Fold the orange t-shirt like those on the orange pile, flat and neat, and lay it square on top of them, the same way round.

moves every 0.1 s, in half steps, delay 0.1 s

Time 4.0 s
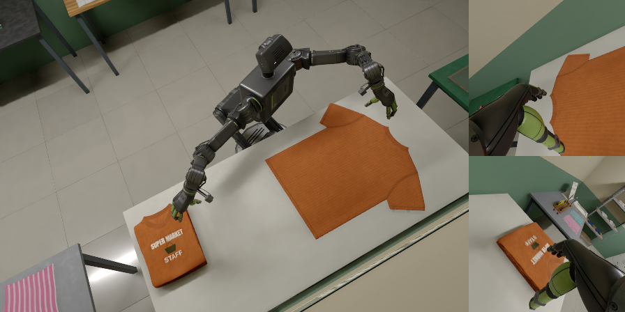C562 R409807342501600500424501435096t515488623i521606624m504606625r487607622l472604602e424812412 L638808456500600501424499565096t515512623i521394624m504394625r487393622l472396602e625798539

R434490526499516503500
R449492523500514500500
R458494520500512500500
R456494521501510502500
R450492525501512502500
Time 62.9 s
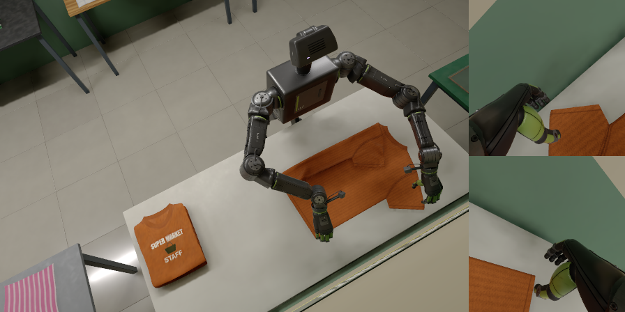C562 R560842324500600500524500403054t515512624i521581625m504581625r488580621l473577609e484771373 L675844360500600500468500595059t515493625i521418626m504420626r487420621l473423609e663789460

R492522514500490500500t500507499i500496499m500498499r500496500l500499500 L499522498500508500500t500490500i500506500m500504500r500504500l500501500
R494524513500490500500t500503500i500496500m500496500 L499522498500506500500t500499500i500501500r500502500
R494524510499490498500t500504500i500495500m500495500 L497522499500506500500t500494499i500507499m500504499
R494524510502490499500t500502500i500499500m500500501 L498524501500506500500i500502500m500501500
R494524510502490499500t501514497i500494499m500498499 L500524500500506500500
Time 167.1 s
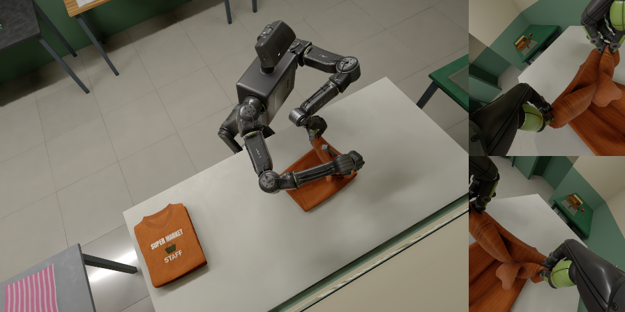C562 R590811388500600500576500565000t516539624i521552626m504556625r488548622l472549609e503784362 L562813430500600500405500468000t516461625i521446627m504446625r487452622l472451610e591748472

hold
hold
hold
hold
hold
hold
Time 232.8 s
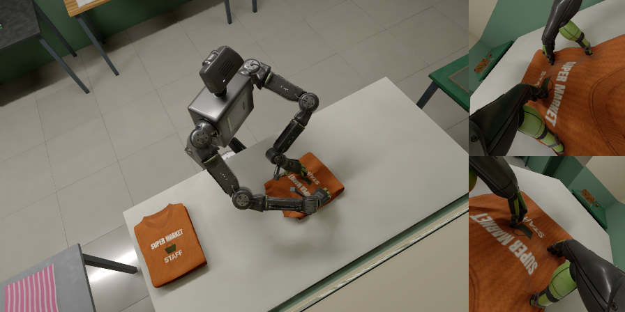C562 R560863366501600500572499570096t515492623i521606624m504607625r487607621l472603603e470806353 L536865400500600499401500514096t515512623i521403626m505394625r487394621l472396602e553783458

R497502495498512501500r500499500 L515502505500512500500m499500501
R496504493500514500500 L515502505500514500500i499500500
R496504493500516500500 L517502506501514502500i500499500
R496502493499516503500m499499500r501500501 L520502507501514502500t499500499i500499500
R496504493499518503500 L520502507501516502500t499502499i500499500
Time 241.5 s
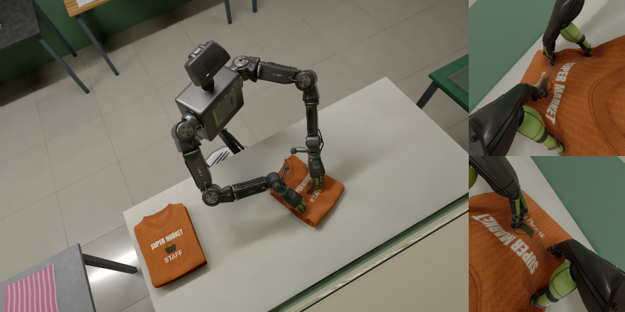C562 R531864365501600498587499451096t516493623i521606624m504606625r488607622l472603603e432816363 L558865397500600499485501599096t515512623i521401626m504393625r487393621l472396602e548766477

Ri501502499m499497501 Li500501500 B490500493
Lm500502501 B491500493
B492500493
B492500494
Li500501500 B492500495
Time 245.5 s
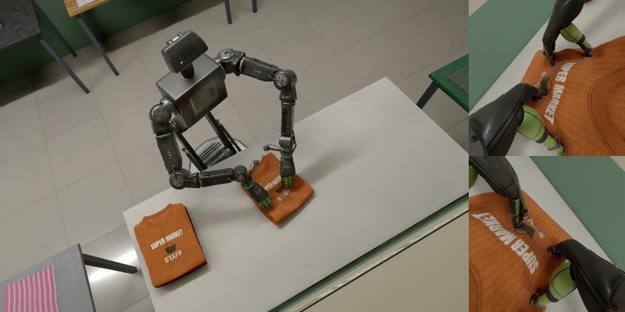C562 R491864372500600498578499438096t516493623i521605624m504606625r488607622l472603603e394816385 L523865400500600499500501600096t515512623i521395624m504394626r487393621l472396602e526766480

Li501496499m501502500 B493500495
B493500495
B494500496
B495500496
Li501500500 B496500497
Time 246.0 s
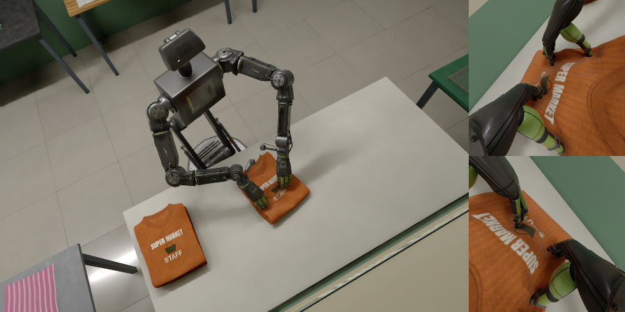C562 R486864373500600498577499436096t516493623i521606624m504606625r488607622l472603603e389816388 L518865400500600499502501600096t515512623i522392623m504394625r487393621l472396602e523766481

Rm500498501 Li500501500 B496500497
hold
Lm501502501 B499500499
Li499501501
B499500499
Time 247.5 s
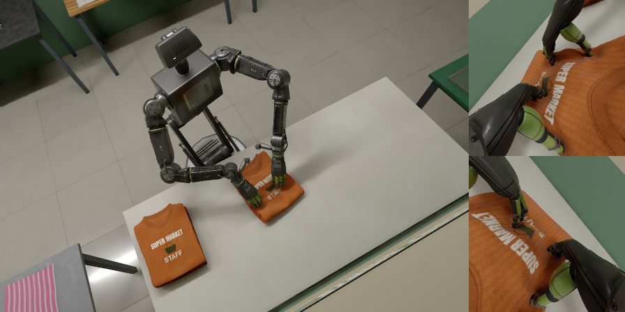C562 R479864375500600498575499434096t516493623i521606624m504606625r488607622l472603603e382816393 L511865402500600499505501600096t515512623i521399625m504394625r487393621l472396602e518766482

Li500504501m500500501 B491500494
B491500493
Li500502500 B490500493
B489501492
Rm500498501 B489501492
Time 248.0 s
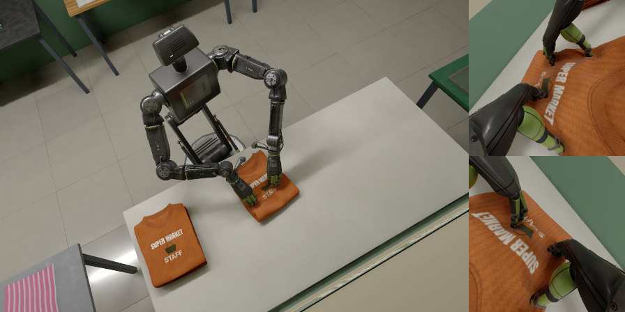C562 R472864377500600498574499432096t516493623i521606624m504606625r488607622l472603603e376816398 L506865403500600499508501600096t515513623i521402626m504394626r487393621l472396602e515766483

Ri500498501 Lm501499500 B489500492
Ri500497501 B489499493
Ri500496501 Li500502501 B489500493
Ri500496501 Li500503501 B490500492
Ri500496501 Li500504501 B490500492
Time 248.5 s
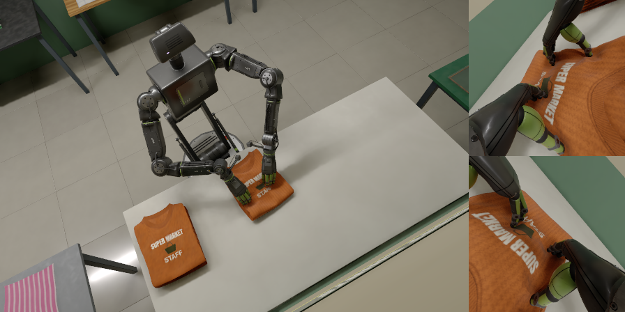C562 R465864380500600498572499430096t516493623i521603625m504606625r488607622l472603603e370816403 L499865405500600499511501599096t515512623i521402626m504393626r487393621l472396602e511766484

Ri500496501 B490500492
Ri500496501 Li500502500 B490500493
Ri500496501 B490500493
Ri500496501 Lm501500500 B490500494
Rt500499499i500496501m500499500 Li500503501 B491500494
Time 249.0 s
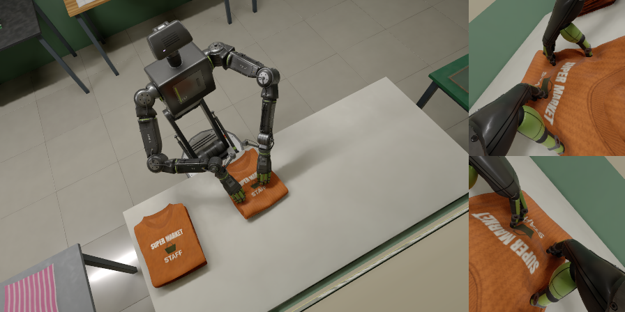C562 R458864383500600498570499428095t516493623i521600625m504606626r488607622l472603603e364816408 L493865406500600499513501599096t515512623i521403626m504393626r487393621l472396602e507766485

Ri500496501 Li500504501 B492500494
Ri500496501 Lm500501500 B493500494
Ri500496501 Li500502500 B494500495
B494500496
Li500502501 B495500497
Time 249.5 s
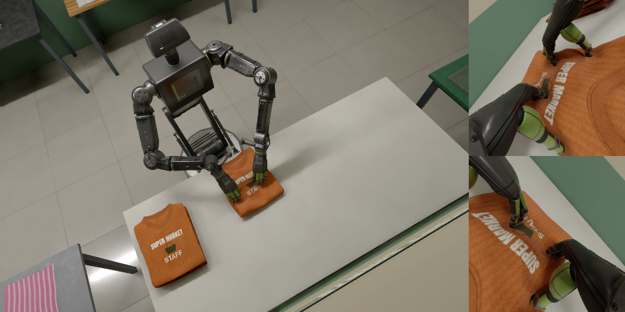C562 R453864385500600498568498427095t516492622i521598626m504605625r488607622l472603603e358816413 L488865408500600499516501599096t515512623i521404626m504394625r487393621l472396602e503766487

Rm499500500 Li500502501 B496500497
Lm501500500 B497500498
Rm499501500 B497500498
Rm500501500 Li500501500
Li500500499
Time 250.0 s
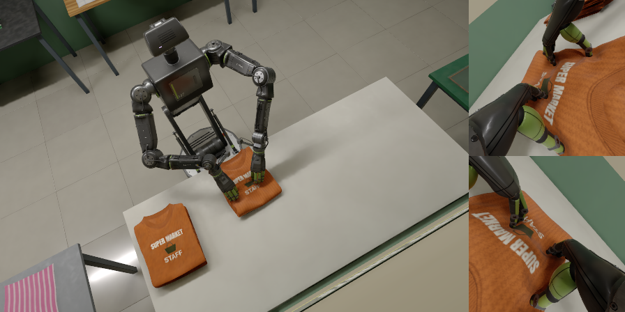C562 R450864386500600498567498426095t516492622i521598626m504606625r488607622l472603603e357816415 L486865408500600499517501599096t515512623i520404627m504394625r487393621l472396602e502766487

Li500499499
B498500499
B496500497
Ri499496501 Li500501501 B495500496
Rm499501500 Li500502501 B494500496
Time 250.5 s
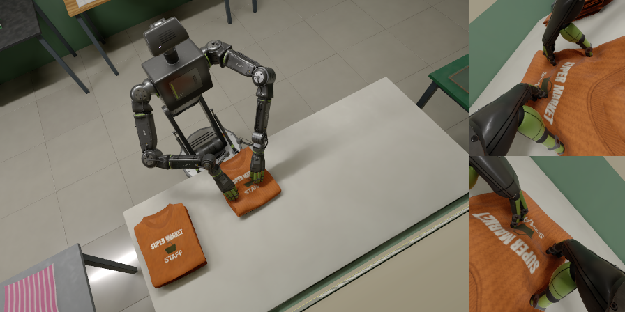C562 R449864386500600498567498426095t516492622i521598626m504606625r488607622l472603603e355816416 L485865409499600499517501599096t515512623i520402626m504393625r487393621l472396602e501766488

Li500503501 B493500495
Ri500497500 B492500494
B492500494
Ri500498500 Li501502500 B491500494
Ri500497501m500501500 B490500493
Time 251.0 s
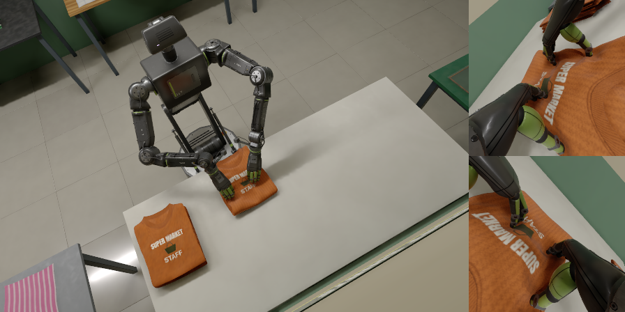C562 R445864388500600498565498424095t516492622i520598626m504606625r488607622l472603603e352816419 L481865410500600499519501598096t515512623i520403626m504393625r487393621l472396602e499766488

B489500492
Ri500496501 Lm500500501 B489500492
Li500502501 B490500493
Ri501496501 B490500493
Li500504501 B490500492
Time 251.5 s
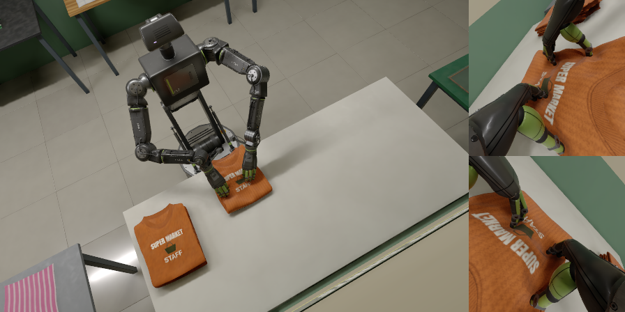C562 R438864392500600498563498423095t516492622i520598626m504607625r488607622l472603603e345816426 L474865413500600499522501598096t515512623i521403626m504393626r487393621l472396602e494766491

Li500503500 B490500492
Rt501500501 Lm501501500 B491500493
Li500501500 B491500494
Rt501500500i500497500 Li500503501 B492500495
Li500504501 B493500496
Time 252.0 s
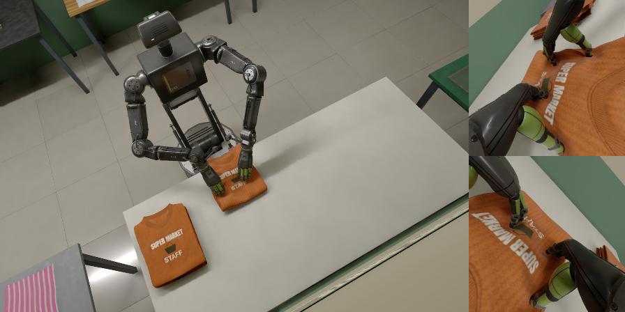C562 R431864395500600498561498421095t517493623i521598626m504607625r488607622l472603603e340816432 L469865415500600499524501597096t515512623i521404626m504394625r487393621l472396602e491766492

Li500503501 B495500496
Rt499499500i500497501 Li500501500 B496500497
Rm501500500 B497500497
B498500498
Ri499496501m500499500 B498500498
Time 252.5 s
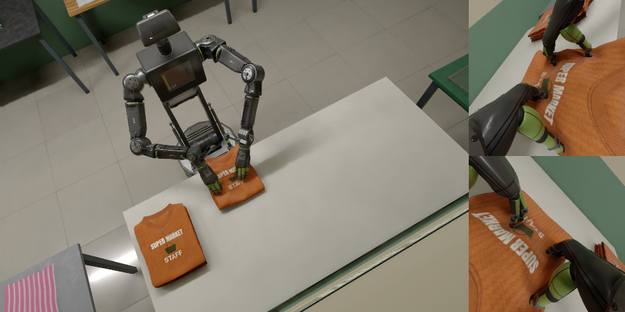C562 R429864397500600498560498420095t517492623i521598626m505607625r488607622l472603603e338816434 L466865416499600499526501597096t515512623i521404626m504394625r487393621l472396602e489766493

B492500495
Li500502501 B485501490
Ri499497500 Lm501500500 B484501489
Li500501500
Ri500498500
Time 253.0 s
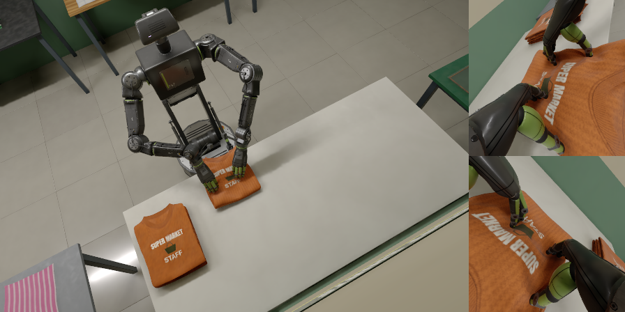C562 R422864401500600498558498418094t516492623i520597626m504606625r488607622l472603603e333817440 L460865419500600499528501596096t515512623i521404627m504394625r487393621l472396602e486766495

Ri500498501 Li500499499
Ri500499500 Li500499500
Ri500499500 Lm499499500
Ri501501500
Ri501499501m499502500
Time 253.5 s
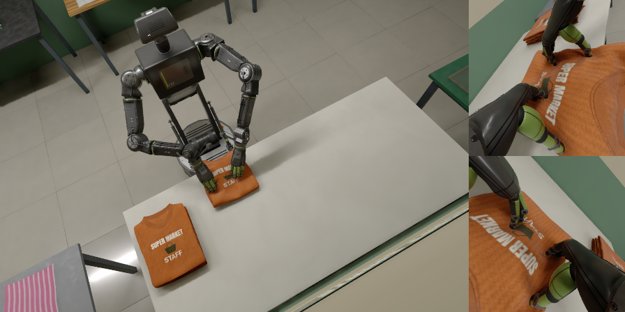C562 R423864400500600498558499419094t516491623i520595626m504605625r488606622l472603603e333816440 L460865419499600499528501596096t515512623i521403626m505394625r487393621l472396602e486766495

Ri501499501 L499502505502500499500m499500501
Ri500501500
hold
R500498500500500500500i501503499m500501500 L499498503500500500500
Ri501504499 Li500499500
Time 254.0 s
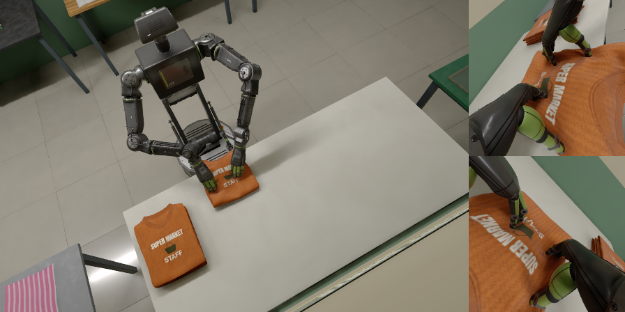C562 R423864400500600498558498419095t516492623i520596627m504606625r488607622l472603603e333816440 L460865419499600499529501596096t515512623i521403626m504393626r487393621l472396602e486766495

R498500501i501504499
Ri501504499
L498500504i500499499
Ri500502499 Lm500500499
Li500498499
Rt501500500 Li500499500
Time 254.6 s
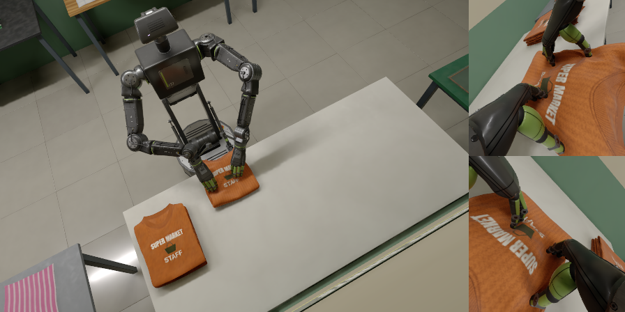C562 R423864400500600498558498419096t516492623i521601625m504607625r488607622l472603603e333816440 L460865419499600499529501596096t515512623i521402626m504393625r487393621l472396602e486766495

hold
Ri500499501 Li500501501
Ri500497501 Li500501500m499501500
Rm501500500 Lm499501501
Ri499498500 Li500499500
Lm500501501
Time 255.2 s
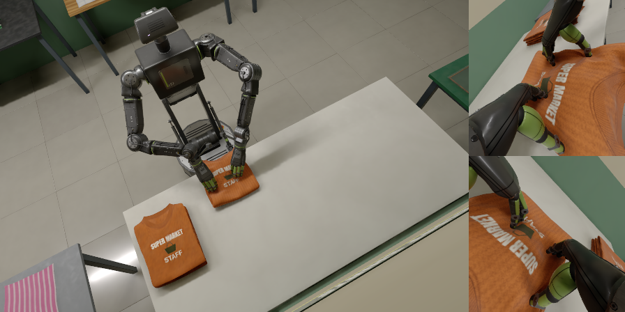C562 R423864400500600498558498419096t516491623i521599626m504607625r488607622l472603603e333816440 L460865419499600499529501596096t515512623i521402626m504394625r487393621l472396602e486766495

hold
Li500500499
Li500499499
Ri500498500 Li501497499
hold
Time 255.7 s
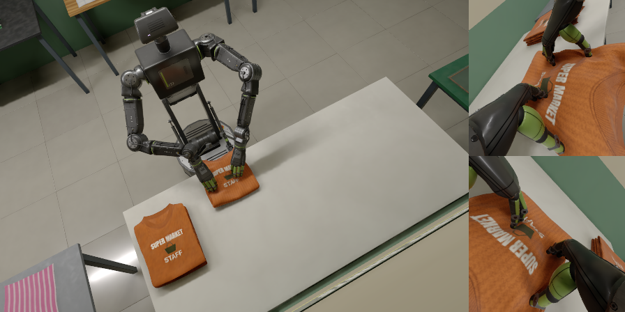C562 R423864400500600498558498419096t516491623i520599626m504607625r488607622l472603603e333816440 L460865419499600499529501596096t515512623i521402626m504394626r487393621l472396602e486766495

Ri500497501
Ri500495502 Li500501500
Rm499499500 Li500501500
Ri500497500
Ri500499500
Ri501501499 Li500501500
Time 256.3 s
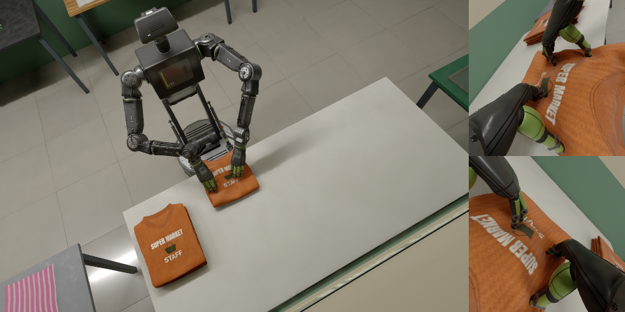C562 R423864400500600498558498419095t516491623i520596627m504606625r488607622l472603603e333816440 L460865419499600499529501596096t515512623i521400626m504394626r487393621l472396602e486766495

Li500502501
Li499503501m500500499
Rm500501500
hold
Ri500499501
Ri500498501 Lm500500501
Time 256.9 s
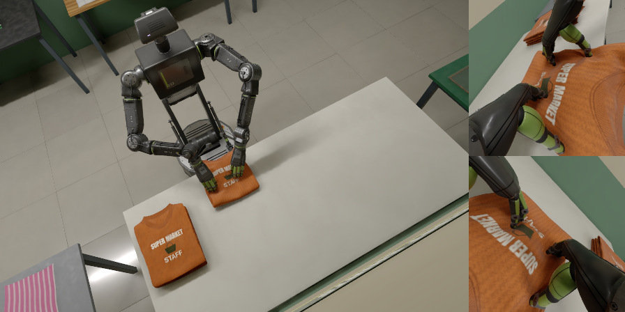C562 R423864400500600498558498419096t516492623i521597626m504606625r488607622l472603603e333816440 L460865419499600499529501596096t515512623i520402626m504394625r487393621l472396602e486766495

Li500501500
hold
Rm500500501
hold
Ri500499500
hold
Ri500499500
Ri500499500m500501499 Li501502500
hold
Li500503501
Li500504502
Ri500498501
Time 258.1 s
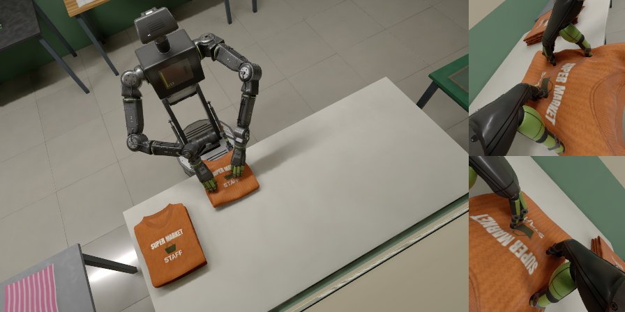C562 R423864400500600498558498419095t516492623i521597626m504606625r488607622l472603603e333816440 L461865419499600499529501596096t515512623i521403626m504394625r487393621l472396602e486766495

Li500502500
Ri500499500 Li500500499
Li500497499
Ri500500499 Li500494498
Ri501500500 Li500492497
